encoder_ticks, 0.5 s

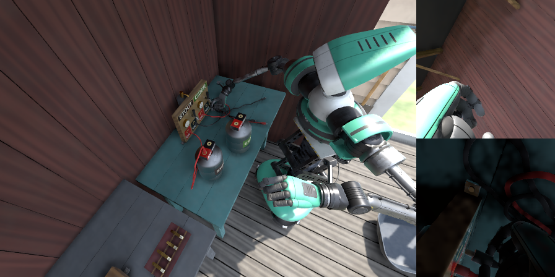R joints -11 66 -4 72 139 -41 94, 482 -511 838, 88 47 4, 1 8 -100, 3, tips 18 36 105, 18 61 107, 6 46 61, -10 44 55, -22 42 50. L joints 99 99 -65 119 93 -23 10, 498 335 1339, 78 -27 -57, -53 19 -82, 14, tips 17 -27 106, 17 -68 107, 7 -44 74, -10 -40 66, -22 -39 59. Torso joints 285. Base. Camera 634 512 1898, -5 -58 -81, -96 24 -11
1921,2803,2007,2872,3629,1580,3113,3,18,36,105,18,61,107,6,46,61,-10,44,55,-22,42,50,3177,3172,1304,3406,3109,1782,2160,14,17,-27,106,17,-68,107,7,-44,74,-10,-40,66,-22,-39,59,285,0,0,2048

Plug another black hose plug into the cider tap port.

1982,2800,1966,2834,3612,1539,3124,1,20,45,101,20,51,102,6,46,62,-10,44,55,-22,42,50,3177,3172,1304,3406,3108,1783,2161,14,17,-26,106,17,-68,107,6,-44,74,-10,-41,66,-21,-39,59,285,0,0,2048
